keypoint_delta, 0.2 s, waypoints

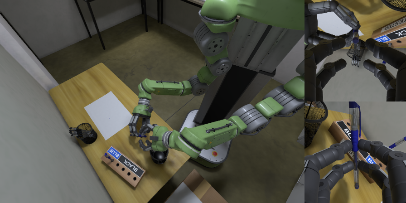R -100 689 288, -18 34 -92, -78 -62 -7, 5, tips 18 -10 146, 18 11 146, -18 10 146, -18 -9 146. L -58 617 247, -62 70 36, -9 39 -92, 27, tips 19 21 146, 18 -22 147, -18 -22 147, -18 21 146. Base. Camera 805, -3 82 58, 100 4 0

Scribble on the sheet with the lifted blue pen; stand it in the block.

R482500494500489496506497498t500514494i500479490m500479490r500521489 L502487499t500500500i500500500m500500500r500500500 B500500500
